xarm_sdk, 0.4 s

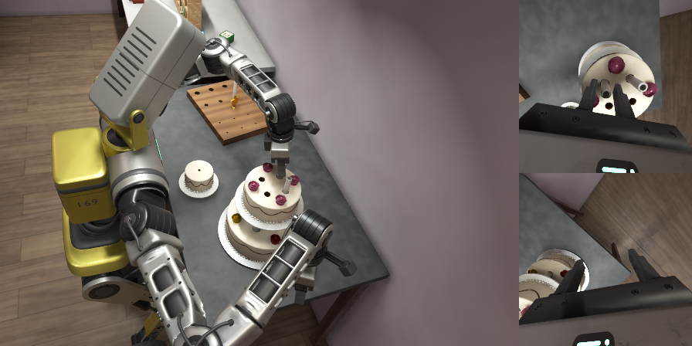R 358 -404 269, 12 -8 -99, -58 -82 -1, 80. L 441 -77 283, 18 -10 -98, -46 -89 1, 29. Base. Camera 24 -689 1062, 33 58 -74, 93 -35 14
right.set_servo_cartesian([358.0, -403.5, 269.3, -179.7, -8.1, -35.4])
right.set_gripper_position(615)
left.set_servo_cartesian([440.6, -77.4, 282.7, 179.6, -11.9, -27.3])
left.set_gripper_position(226)
base.move(0.0, 0.0, 0.0)

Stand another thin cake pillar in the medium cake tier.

right.set_servo_cartesian([357.7, -403.4, 269.2, -179.7, -8.1, -35.4])
left.set_servo_cartesian([440.6, -76.8, 311.7, 179.6, -11.9, -27.3])
